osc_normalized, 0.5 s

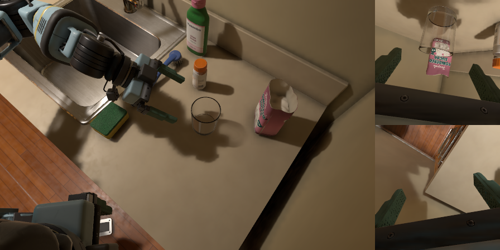R 431 -24 268, 0 0 -100, 0 100 0, 110. L 550 307 128, 79 -20 -58, 25 97 1, 110. Camera 547 -14 611, 5 45 -89, 99 -11 0

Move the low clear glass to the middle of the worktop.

[0.000, 0.001, 0.000, 0.000, 0.000, 0.000, -1.00, -0.120, 0.033, 0.381, -0.019, 0.003, 0.004, -1.00]
